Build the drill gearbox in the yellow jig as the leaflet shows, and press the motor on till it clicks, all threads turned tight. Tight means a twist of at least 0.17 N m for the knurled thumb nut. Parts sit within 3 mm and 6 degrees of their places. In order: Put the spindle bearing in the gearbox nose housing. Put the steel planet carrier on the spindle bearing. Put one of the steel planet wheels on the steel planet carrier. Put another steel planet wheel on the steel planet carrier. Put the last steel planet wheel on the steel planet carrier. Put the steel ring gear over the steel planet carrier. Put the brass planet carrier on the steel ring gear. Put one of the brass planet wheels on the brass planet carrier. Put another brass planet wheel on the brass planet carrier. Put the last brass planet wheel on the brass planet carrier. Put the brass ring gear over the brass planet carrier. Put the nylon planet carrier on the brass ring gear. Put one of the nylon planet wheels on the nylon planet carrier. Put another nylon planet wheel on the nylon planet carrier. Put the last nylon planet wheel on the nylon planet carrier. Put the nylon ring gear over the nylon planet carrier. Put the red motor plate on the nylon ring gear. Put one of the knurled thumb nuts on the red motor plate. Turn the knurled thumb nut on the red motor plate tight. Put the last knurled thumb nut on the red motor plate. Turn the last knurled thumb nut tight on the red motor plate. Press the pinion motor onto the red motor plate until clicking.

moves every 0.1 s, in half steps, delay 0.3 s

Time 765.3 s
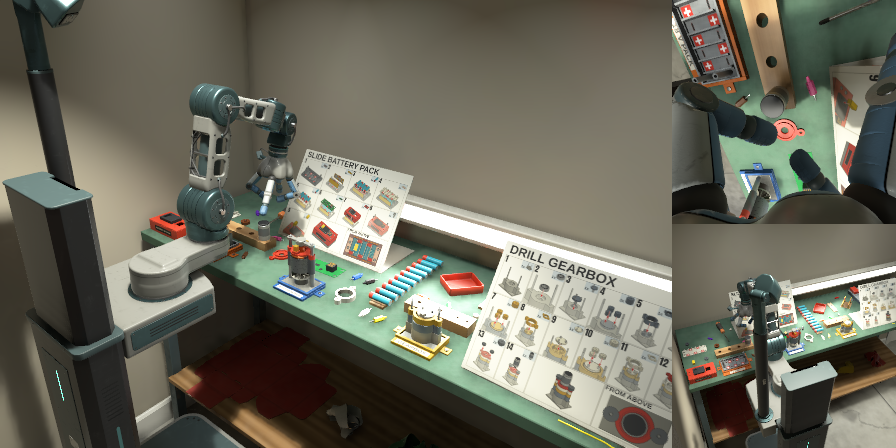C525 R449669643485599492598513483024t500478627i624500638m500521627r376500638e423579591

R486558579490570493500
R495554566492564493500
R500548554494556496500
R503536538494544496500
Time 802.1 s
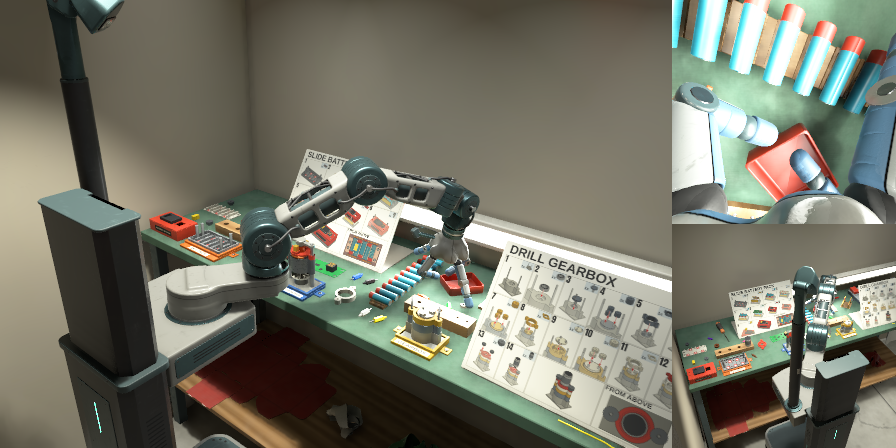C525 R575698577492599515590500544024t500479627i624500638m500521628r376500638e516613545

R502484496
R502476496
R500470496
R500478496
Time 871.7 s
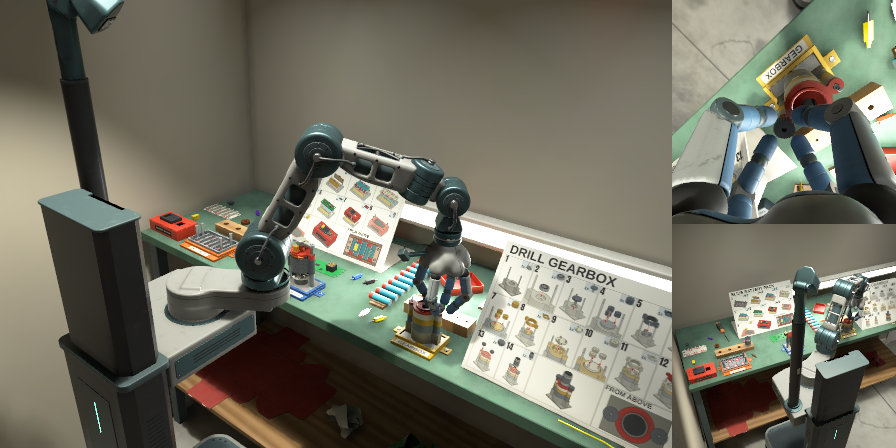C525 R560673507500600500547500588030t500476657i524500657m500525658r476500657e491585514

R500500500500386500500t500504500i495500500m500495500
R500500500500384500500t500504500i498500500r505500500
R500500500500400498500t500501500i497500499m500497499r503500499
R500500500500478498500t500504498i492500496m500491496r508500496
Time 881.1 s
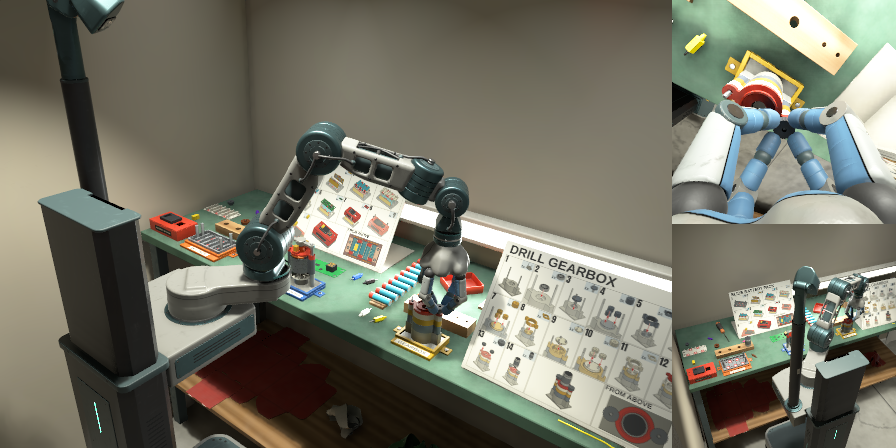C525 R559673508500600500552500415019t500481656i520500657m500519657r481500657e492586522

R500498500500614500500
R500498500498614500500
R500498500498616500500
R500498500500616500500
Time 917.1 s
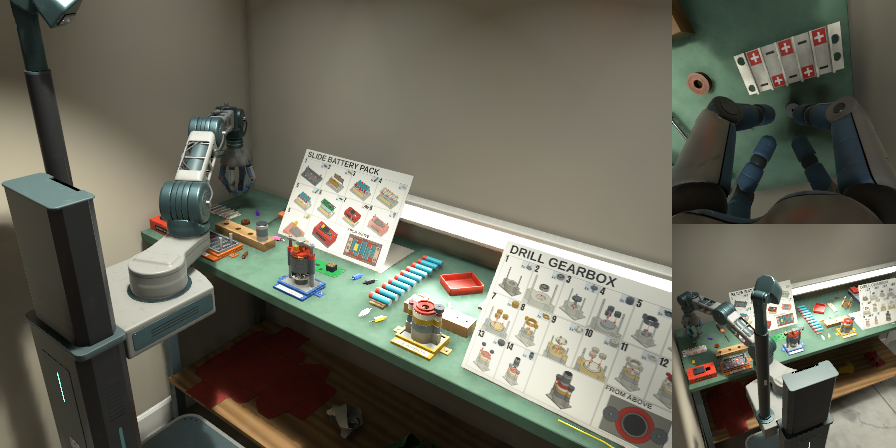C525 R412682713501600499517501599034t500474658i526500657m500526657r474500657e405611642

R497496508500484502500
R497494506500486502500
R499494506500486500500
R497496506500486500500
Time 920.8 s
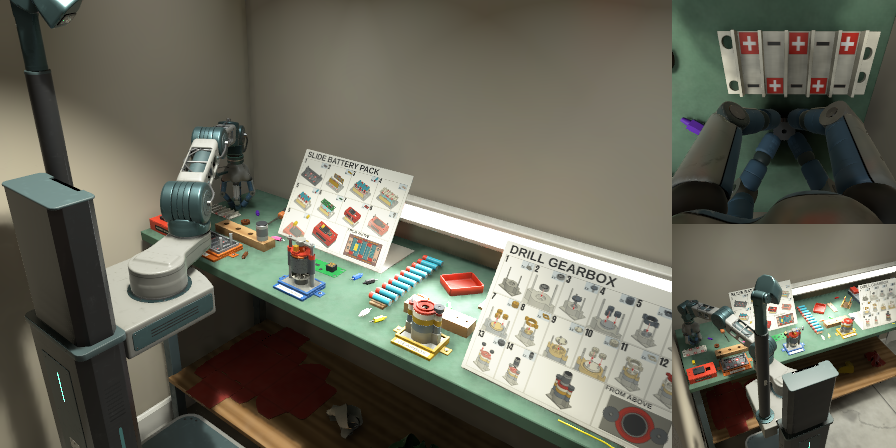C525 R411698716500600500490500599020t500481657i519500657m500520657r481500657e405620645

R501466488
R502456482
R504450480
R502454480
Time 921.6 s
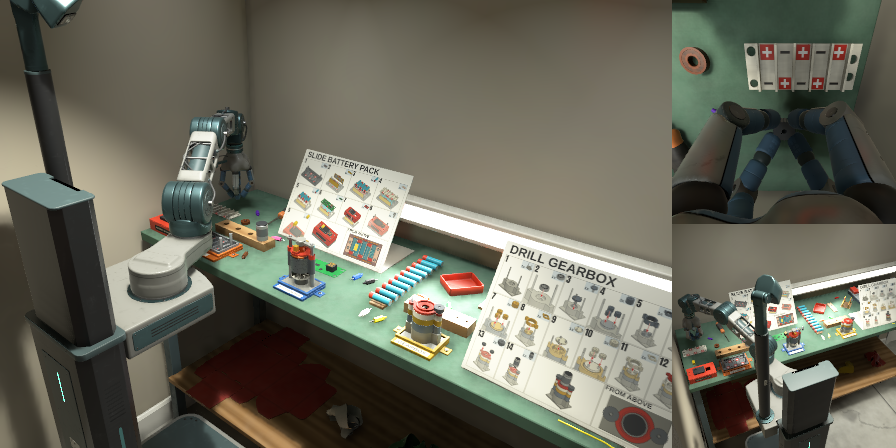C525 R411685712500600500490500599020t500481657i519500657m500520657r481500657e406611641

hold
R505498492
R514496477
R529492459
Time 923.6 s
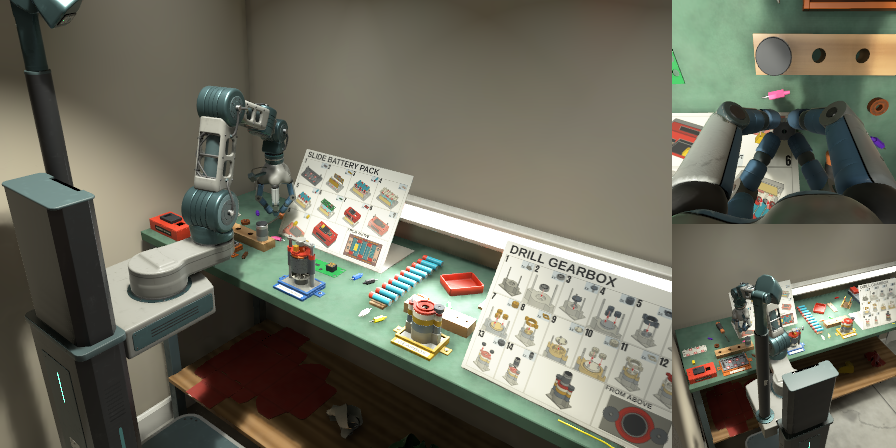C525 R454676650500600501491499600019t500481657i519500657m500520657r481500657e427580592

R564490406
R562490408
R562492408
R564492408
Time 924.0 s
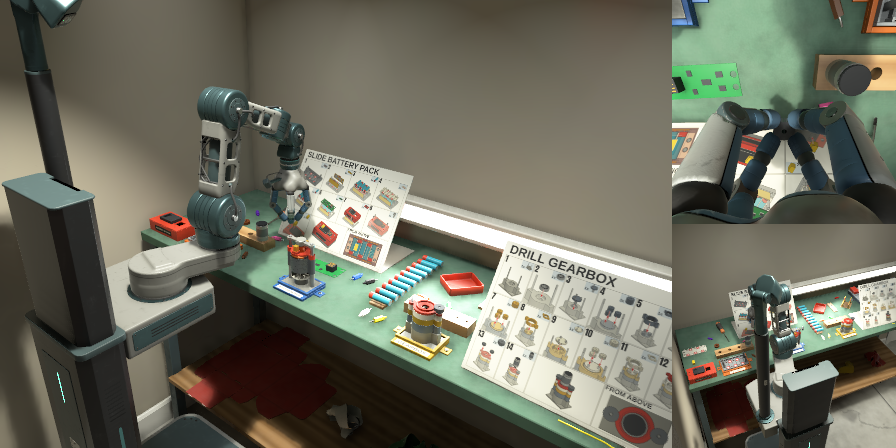C525 R468674631500600500491500600019t500481657i519500657m500520657r481500657e431578578

R564492408
R564490408
R564492408
R564492408
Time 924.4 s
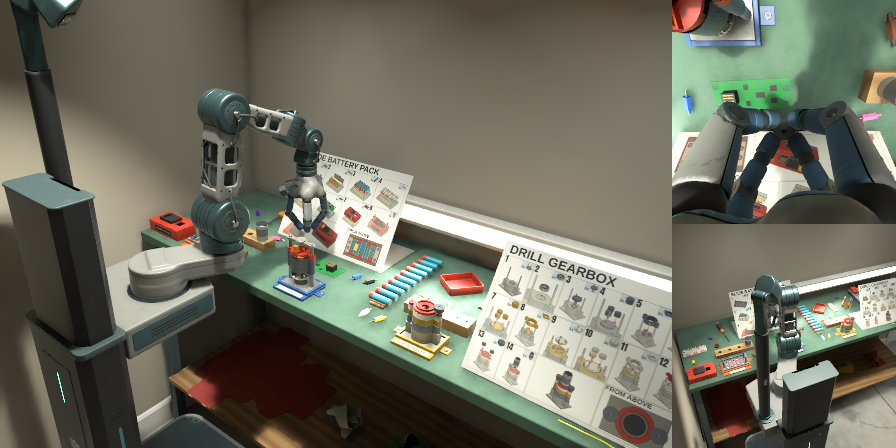C525 R481672611500600500491500600019t500481657i519500657m500520657r481500657e433578567

R562494408
R562492408
R562494408
R564494408
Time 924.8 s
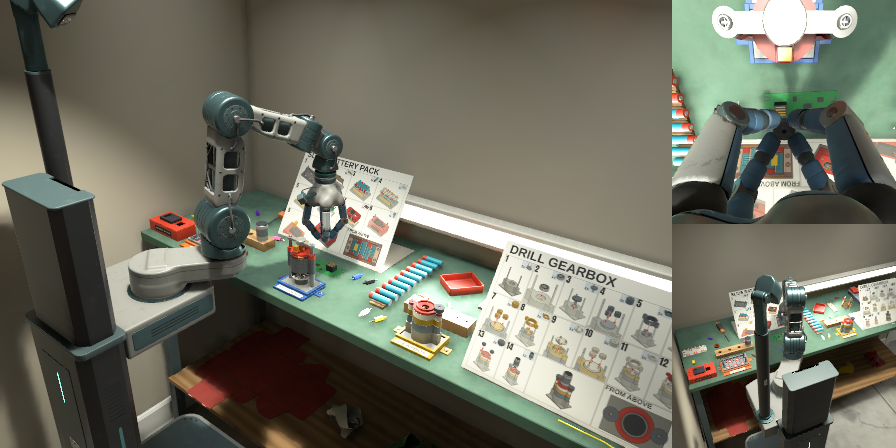C525 R495670592500600500491500600019t500481657i519500657m500520657r481500657e437578558

R564494410
R564494408
R564494408
R564494408
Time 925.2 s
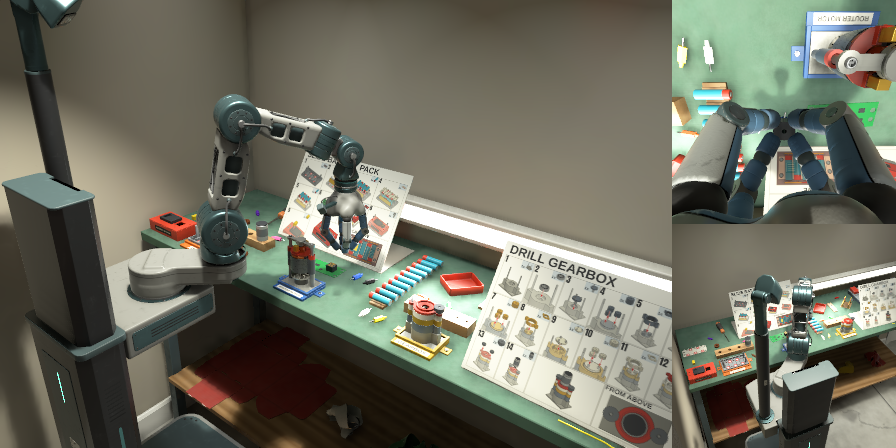C525 R508669573500600500491500600019t500481657i519500657m500520657r481500657e443579552

R564494408
R564496408
R564496408
R562496410
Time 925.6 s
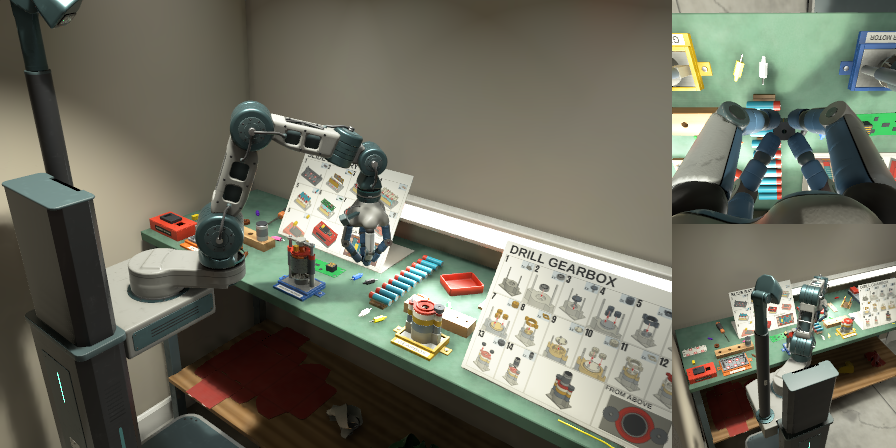C525 R521668553500600500491500600019t500481657i519500657m500520657r481500657e452581545

R559494414
R552496423
R545496436
R536498449
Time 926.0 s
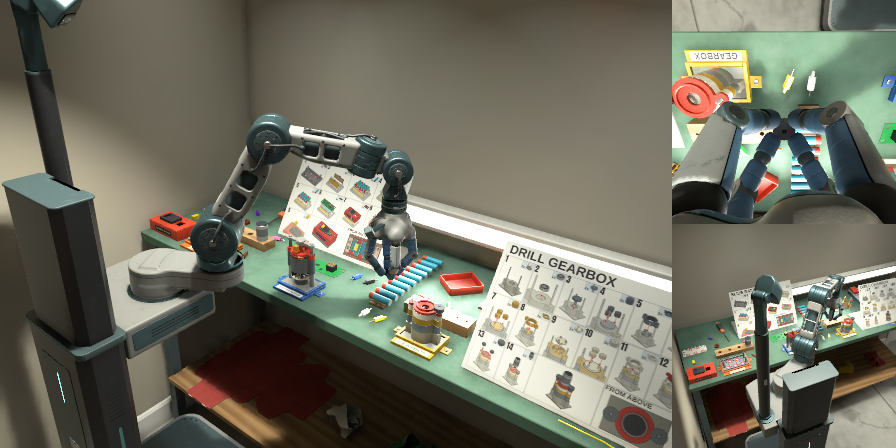C525 R535667534499600500491500600019t500481657i519500657m500520657r481500657e463586537

R528498463
R517498476
R507498491500498500500i488499494r511499495
hold
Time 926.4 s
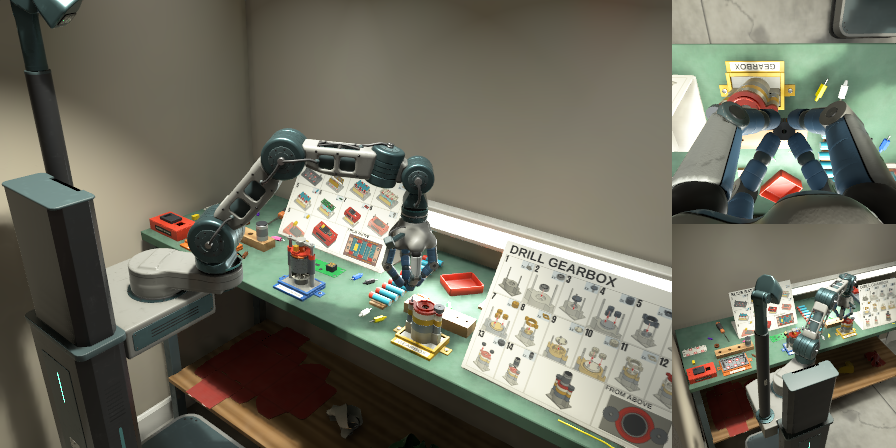C525 R544666522500600500491500600019t500481657i519500657m500520657r481500657e472593531

hold
hold
hold
R500500502
hold
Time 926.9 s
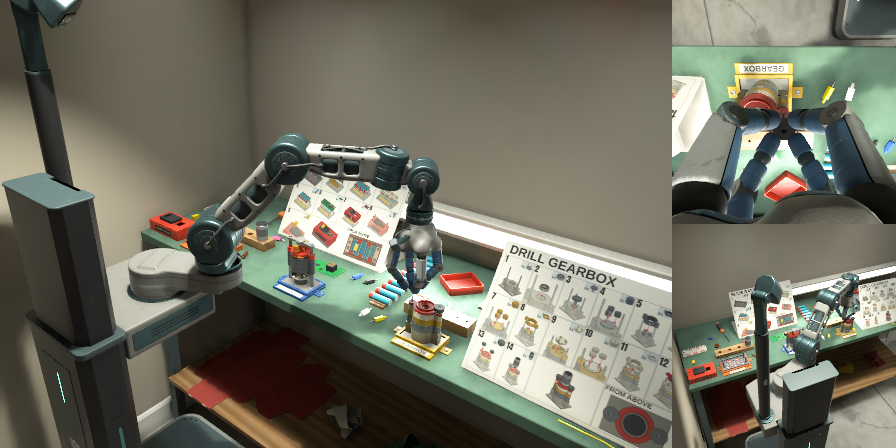C525 R545666519500600500490500599019t500481657i519500657m500520657r481500657e474595529

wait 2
R500498498
R500498496
R500508496
R498518498
R498516500
hold
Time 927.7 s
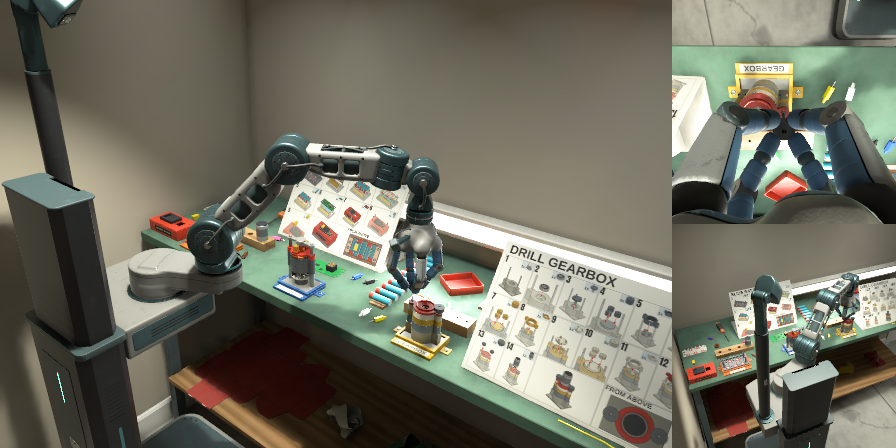C525 R545666519500600500490500599019t500481657i519500657m500520657r481500657e474595529

hold
hold
R502506502
R504510502
R504512502
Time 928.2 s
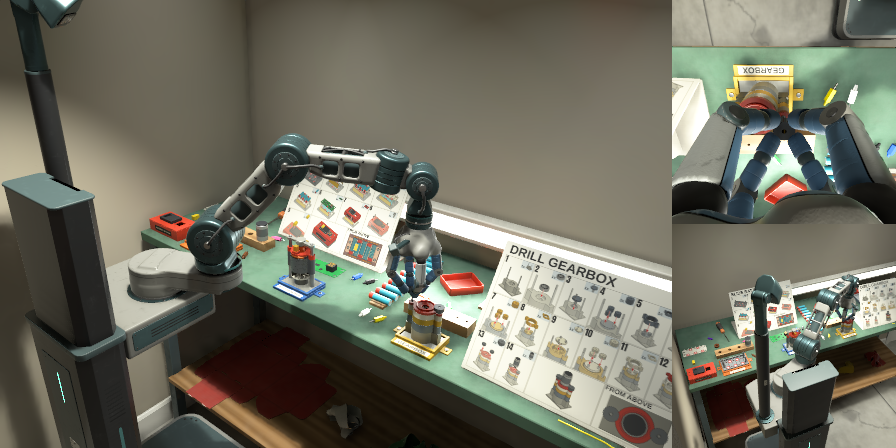C525 R545668519500600500490500599019t500481657i519500657m500520657r481500657e474595529

R502512500
R498512500
R498512500
R500510500
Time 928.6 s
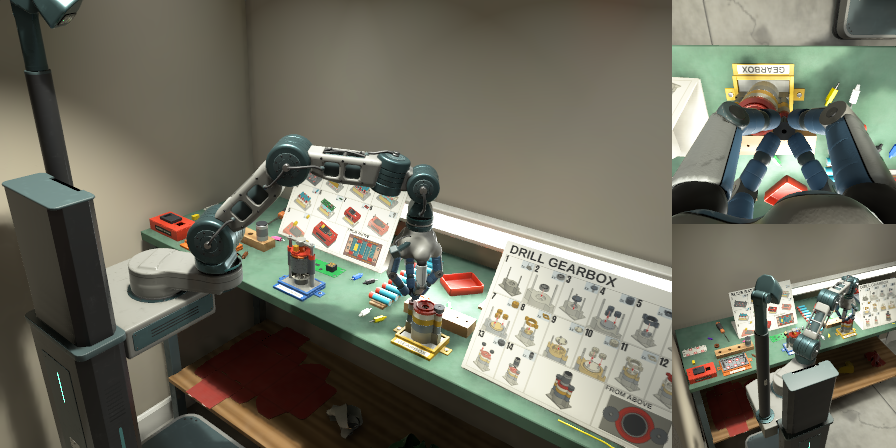C525 R546670519500600500490500599019t500481657i519500657m500520657r481500657e475596529

R500506500
hold
hold
R502500500500544500500i488499494m500487493r512499494
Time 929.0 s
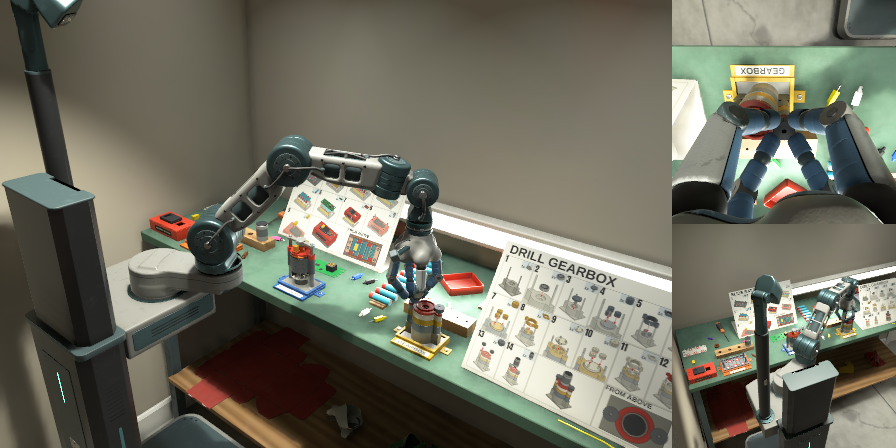C525 R546672519500600500490500599019t500481657i519500657m500520657r481500657e475596529

R502500500500588500500t500508496i487499494r512499494
R500500500500608500500i487499494r512499494
R500500500500610500500i487499494r512499495
R502500500500610500500i487499494r512499495
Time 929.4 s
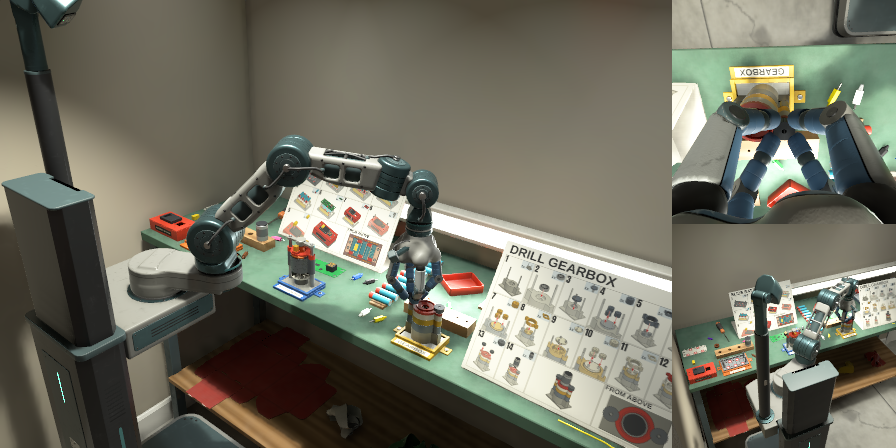C525 R546673519500600500501500600019t500481657i519500657m500520657r481500657e475596529

R502500500500610500500
R502500500500610500500
R502500500500610500500
R502500500500610500500
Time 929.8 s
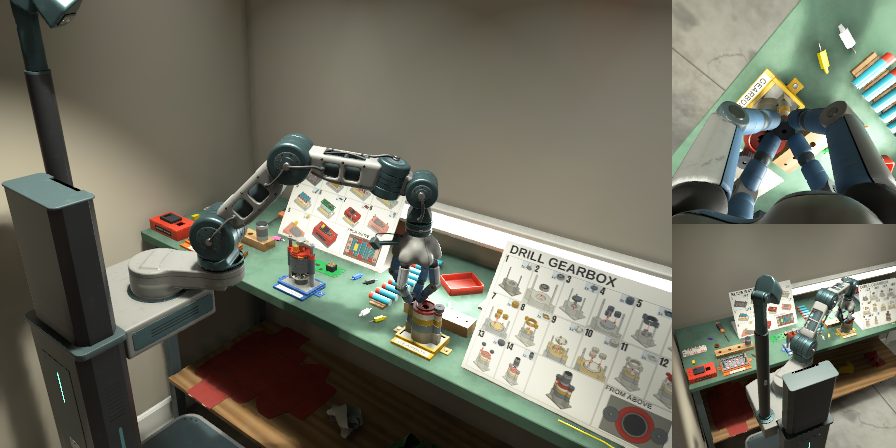C525 R546673519500600500571500570019t500481657i519500657m500519656r481500657e476596532

R502500500500610500500t500509496i487499494r512499494
R502500500500608500500
R502500500500608500500i487499494r512499494
R502500500500610500500i487499494r512499494
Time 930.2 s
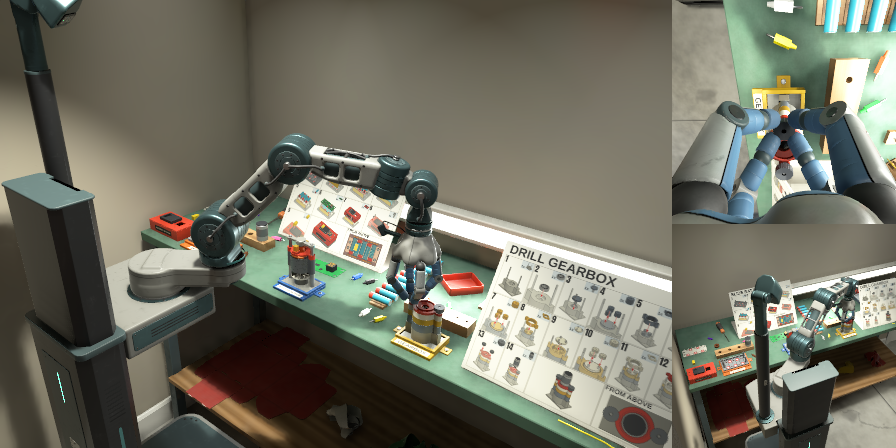C525 R546673519500600500600500498019t500481657i519500657m500519656r481500657e476596534

R500500500500610500500i487499494r513499494
R500500500498610500500i488499494r513499494
R500500500498610500500i487499494r513499494
R500500500500610500500i487499494r513499494
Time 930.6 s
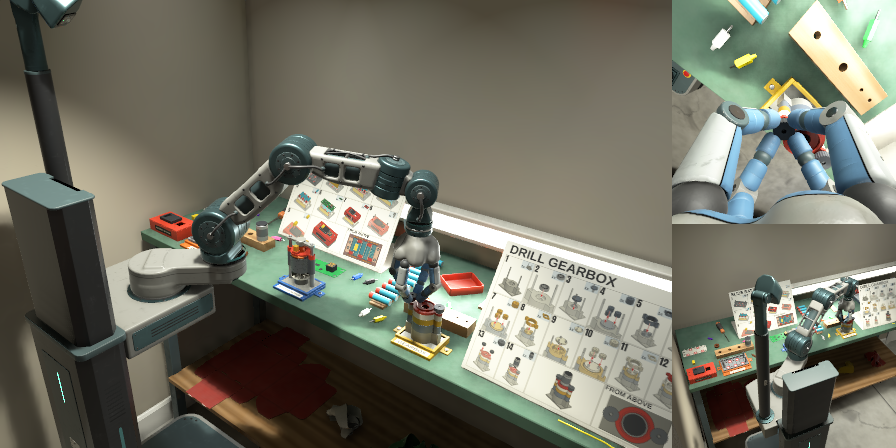C525 R546673519500600500569501428019t500481657i519500657m500519656r481500657e477597536

R500500500500608498500i487499494r513499494
R500500500500608500500i487499494r513499494
R500500500500608500500i487498494r513498494
R500500500500610500500i487498494r513498494
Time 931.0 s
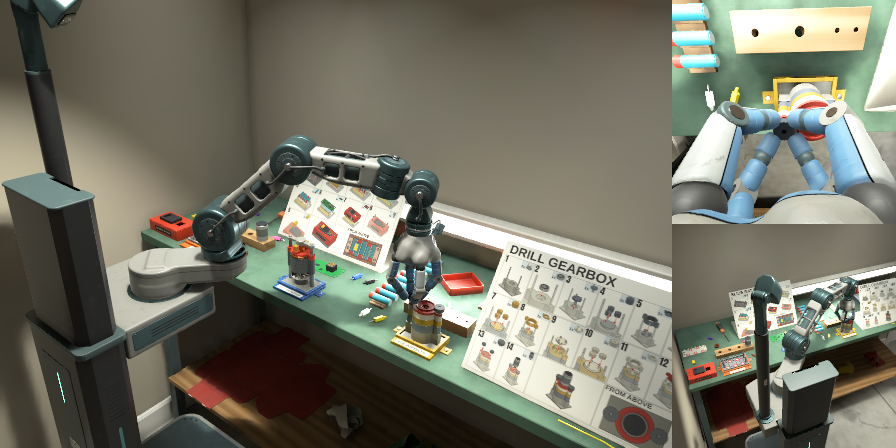C525 R546673519500600500497500400019t500481657i519500657m500520656r481500657e477599538

R500498500500610500500i487498494r513498494
R500498500500610500500i487498494r513498494
R500500500500602500500t500506497i490499495m500490495r510499495
R500500500500566500500t500502499i497500498m500497498r503500498
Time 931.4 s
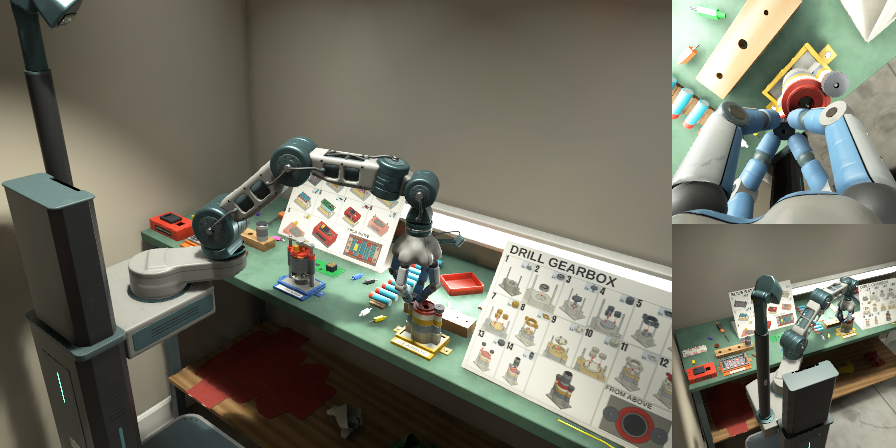C525 R546673519500600500427500431019t500481657i519500657m500520656r481500657e477600540

Rt500499500i501500500m500501500r499500500
Rt500497500i503500500m500503500r497500500
R500500502t500496500i504500500m500503500r497500500
R500500502500500500500i503500500
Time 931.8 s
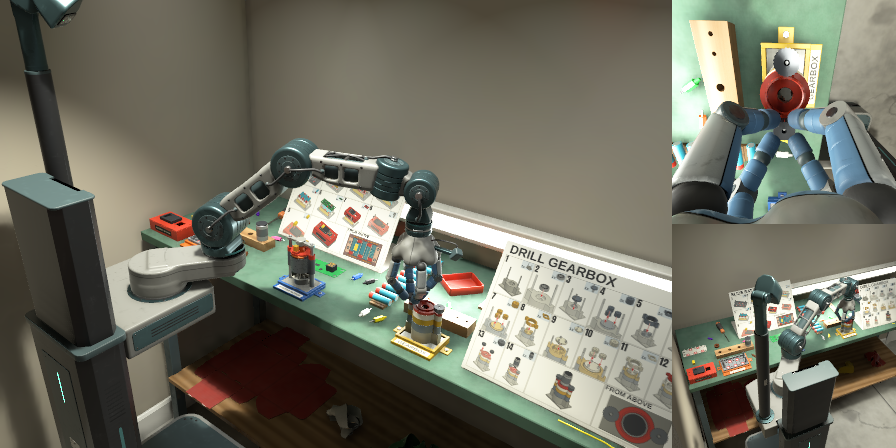C525 R546673519500600500400500491020t500481657i519500657m500520657r480500657e477601540

Rm500499500
Rm500499500r499500500
hold
hold
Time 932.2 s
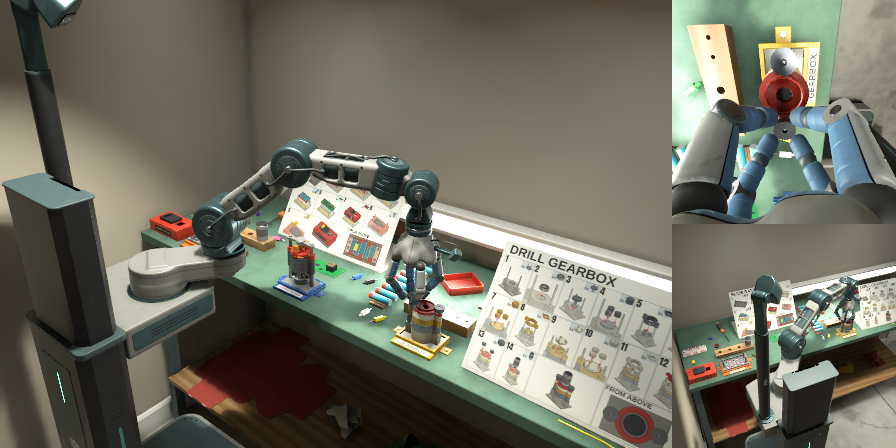C525 R546673519500600500400500493028t500477657i523500657m500524657r477500657e477601541

hold
hold
R498500498
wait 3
R500500500500456500500
R500500500500410500500
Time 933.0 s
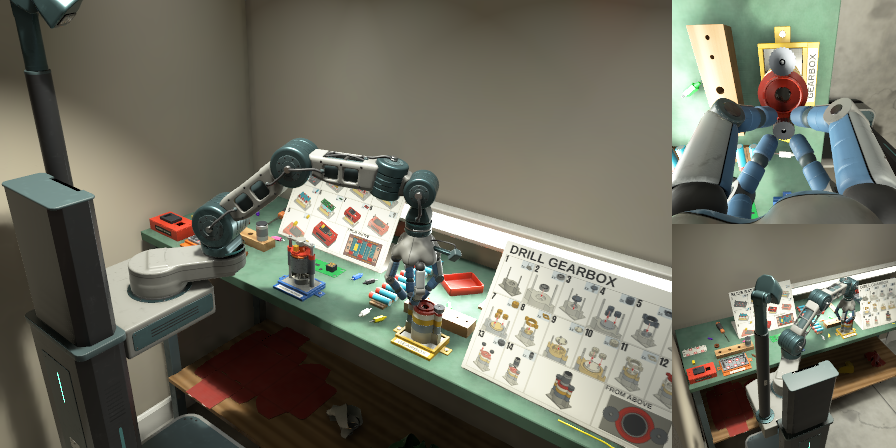C525 R546673519500600500400500493027t500477657i524500657m500523657r476500657e477601541

R500500500500388500500
R500500500500386500500
R500500500500386500500t500499500
R500498500500388500500m500501500
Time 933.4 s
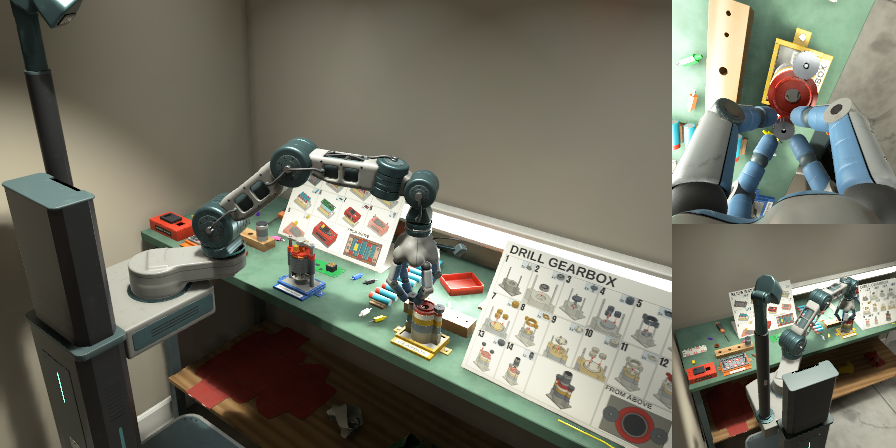C525 R546673519500600500411500454027t500477657i524500657m500523657r476500657e477600540

R500500500500388500500i501500500r499500500
R500500500500388500500m500502501
R500500500500388500500
R500500500500388500500
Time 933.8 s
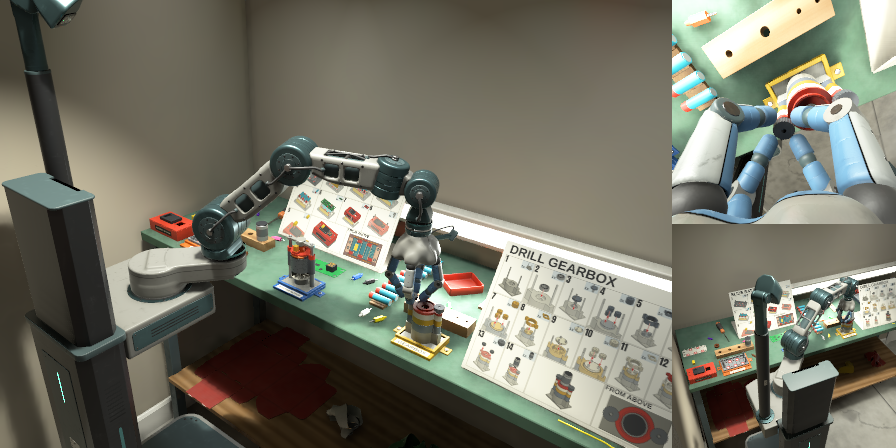C525 R546673519500600500473500404028t500476657i524500657m500523657r476500657e477599539

R500500500500386500500
R500500500500386500500
R500500500500388500500
R500498500500388500500
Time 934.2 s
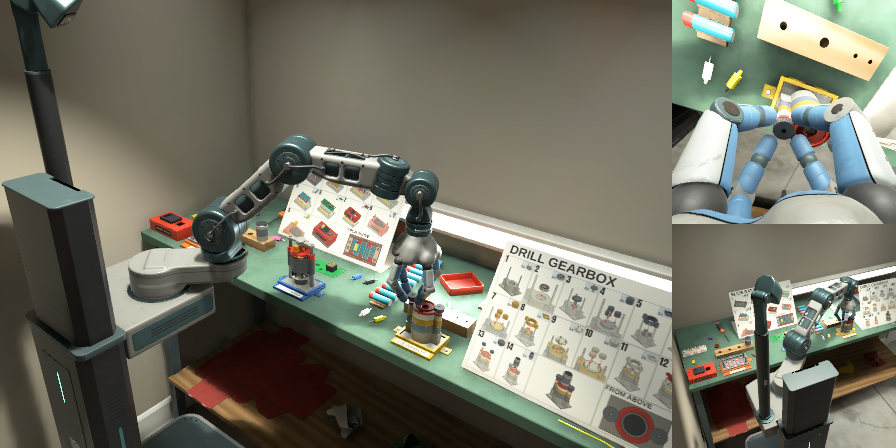C525 R546673519500600500551500414030t500476657i524500657m500524657r475500657e477598537

R500500500500388500500e498494480
R500500500500388500500
R500500498500388500500
R500500502500386500500
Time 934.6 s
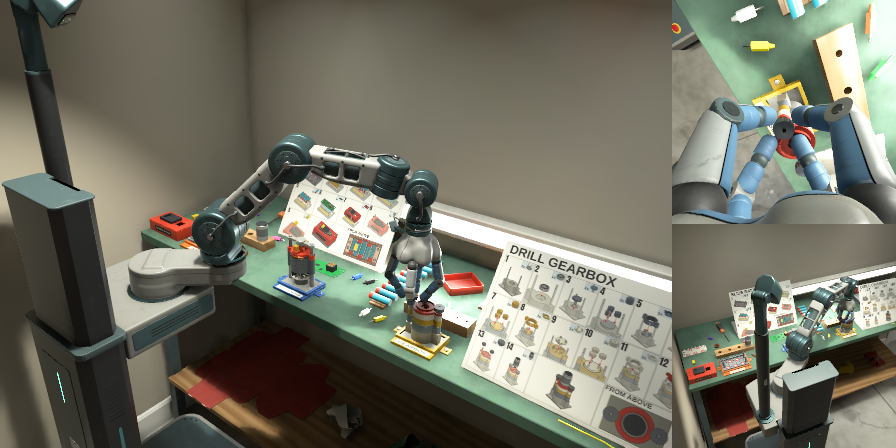C525 R546673519500600500598500479030t500476657i524500657m500524658r475500657e476597536

R500500502500386500500
R498500498500388500500
R500500498500388500500
R500498502500388500500
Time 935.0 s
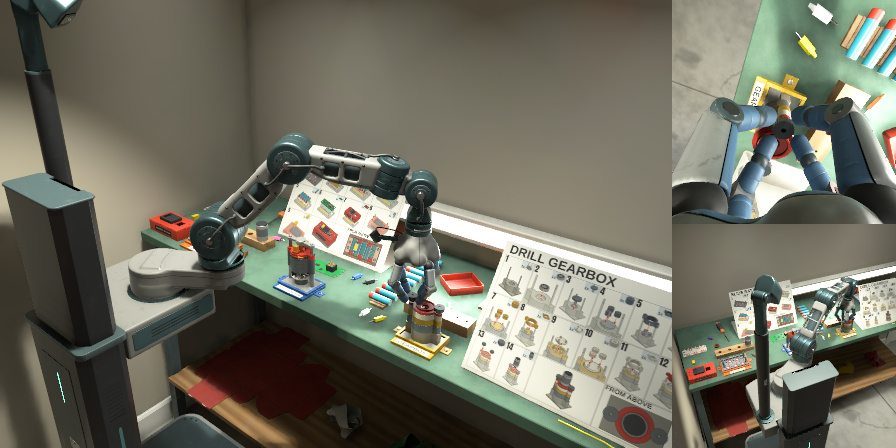C525 R546673519500600500582500557030t500476657i524500657m500524658r475500657e475596532

R500498502500388500500
R500500500500388500500t500505500i496500500m500495500r505500500
R500500500500388500500
R500500500500388500500t500505500i496500500m500495500
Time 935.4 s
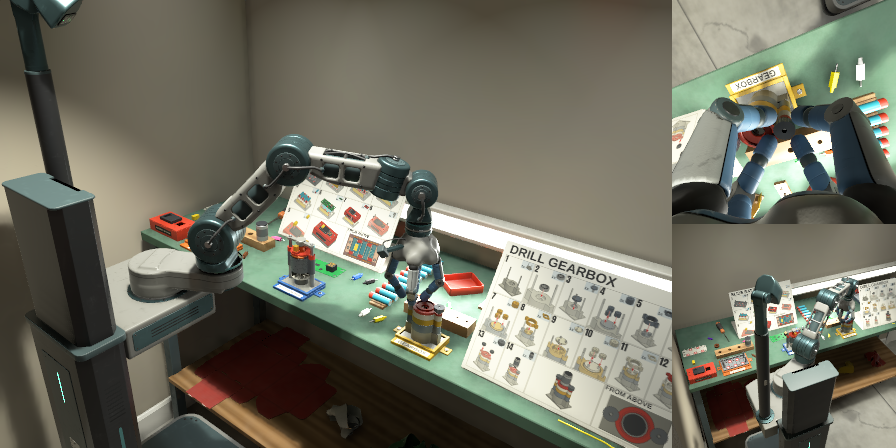C525 R546673519500600500515500599030t500476657i524500657m500524658r475500657e475596530

R500500500500386500500t500505500i496500500m500499500r505500500
R500500500500402500500t500501500i499500500m500498499r501500500
R500500500500478500500t500504498i494500497m500492496r507500497
R498502500500562500500t500507496i489500495m500486494r511500494
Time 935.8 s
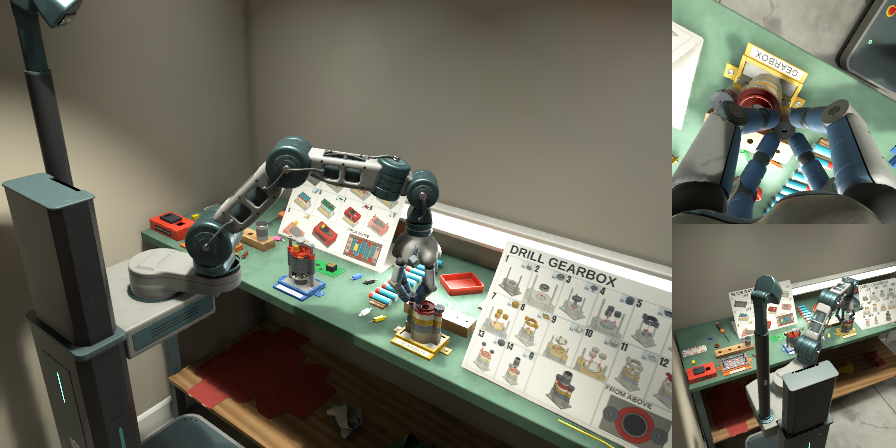C525 R546673519500600500439500579022t500480658i521500657m500521658r479500658e475596527

R500500500500608500500t500509495i487500493m500485492r514500492
R500500500500616500500i488500494m500486493r513500493
R500500500500616500500
R500498500500616500500r512500494
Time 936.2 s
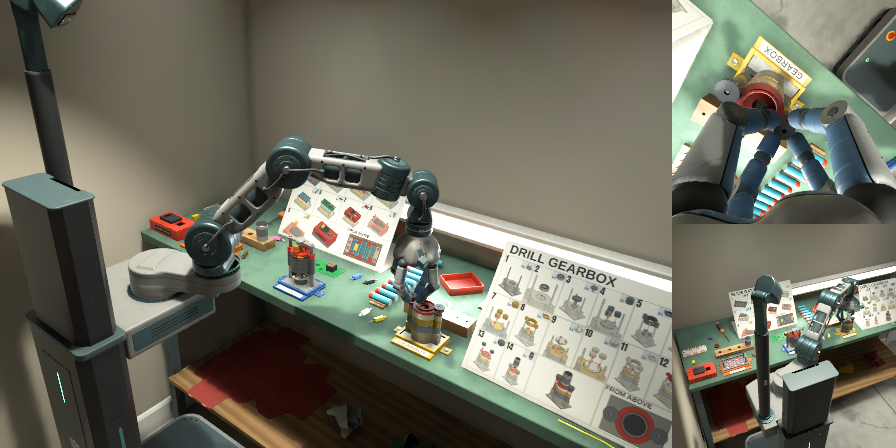C525 R546673519500600500440500580020t500481657i520500657m500520657r481500657e475596527

R500498500500616500500
R500498500500616500500
R500498500500616500500
R500498500500616500500
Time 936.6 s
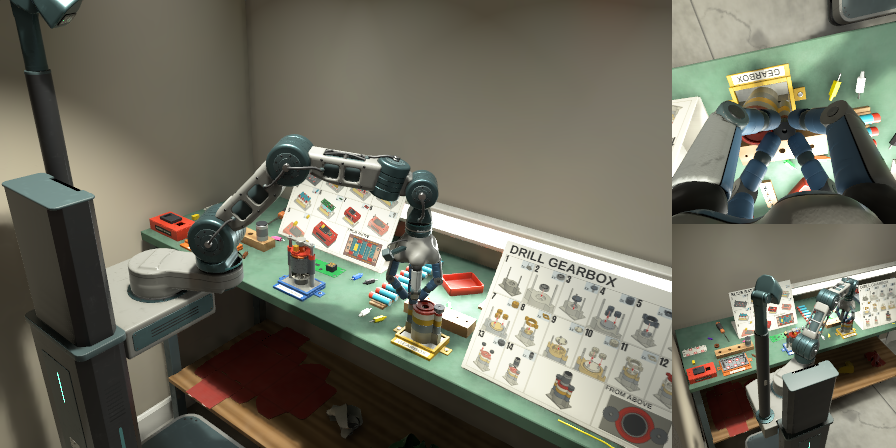C525 R546673519500600501519499598019t500482657i520500657m500520657r481500657e475596530

R500498500500616500500
R500498500500616500500
R502498500500616502500
R502498500500616500500
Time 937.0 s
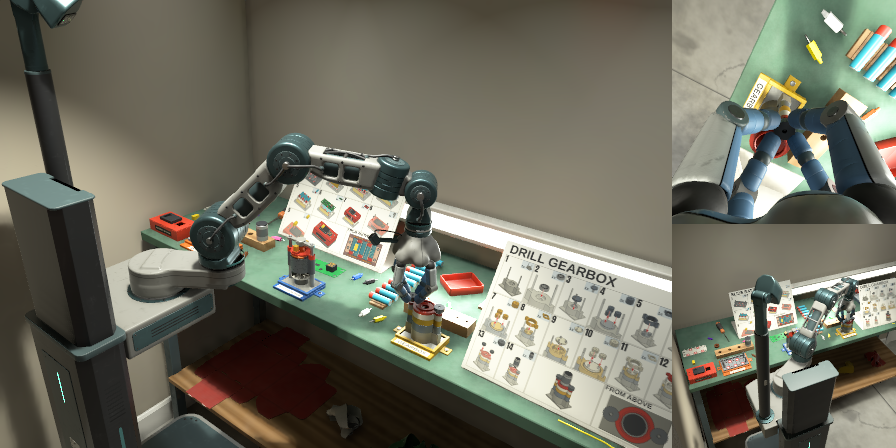C525 R546673519500600500586499551019t500481657i520500657m500520657r481500657e475596532

R500500500500616500500
R500498500500616500500
R500498500500616500500
R500498500500616500500
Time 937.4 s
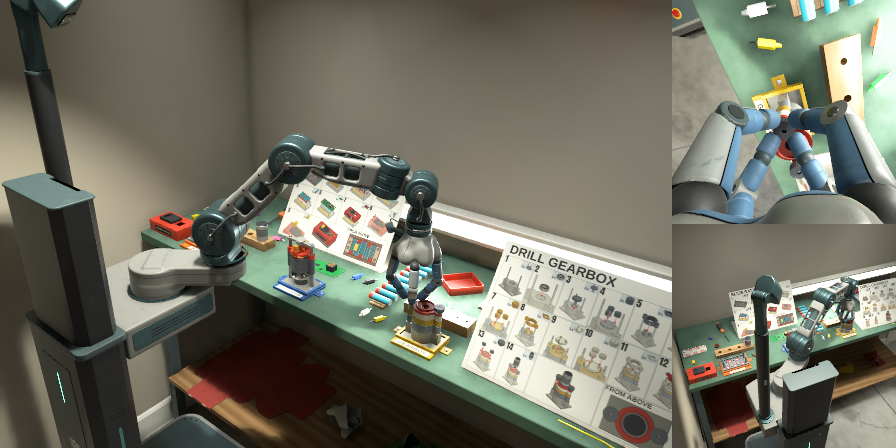C525 R546673519500600500596500471019t500481657i520500657m500519657r481500657e476597535

R500498500500616500500
R500498500500616500500
R500498500500616500500
R500498500500616500500
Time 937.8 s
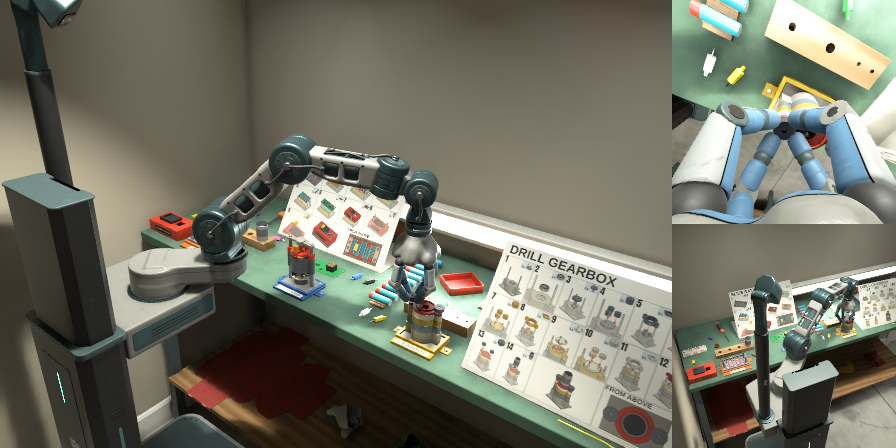C525 R546673519500600500542500409019t500481657i519500657m500519657r481500657e476598537

R500498498500616500500
R500498500500616500500
R500498500500616500500
R500498500500616500500
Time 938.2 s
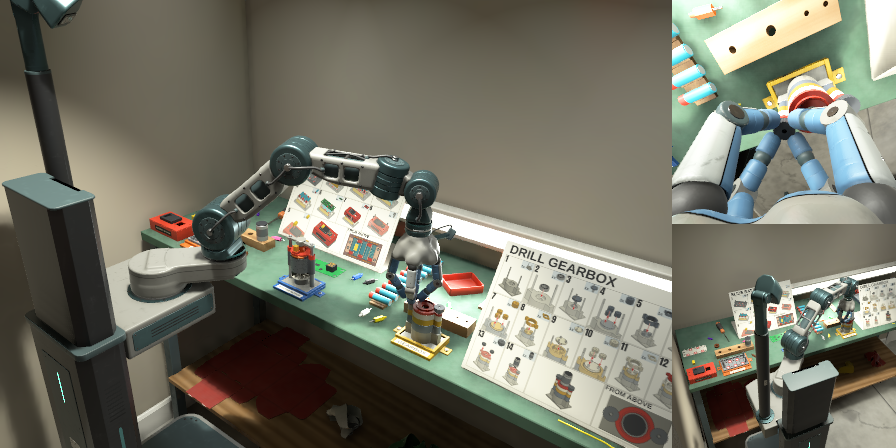C525 R546673519500600500461500408019t500481657i519500657m500519657r481500657e477599539

R500498500500616500500
R500498500500608500500t500506497i491500496m500490496r509500496
R500498500500570500500t500502499i497500499m500497499r503500499
Rt500499500i501500500m500501500r499500500
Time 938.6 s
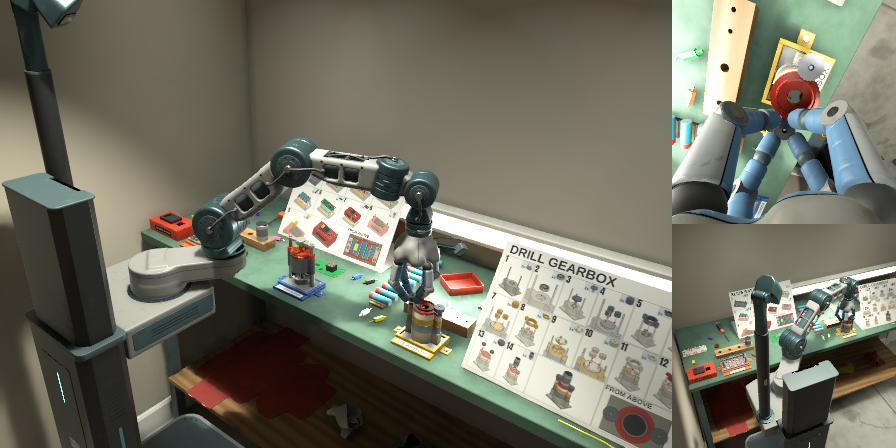C525 R546673519500600500405500468019t500481657i519500657m500520657r481500657e477600540

Rt500497500i503500500m500503500r497500500
Rt500497500r497500500
R500500500500500500500
Rt500498500i501500500
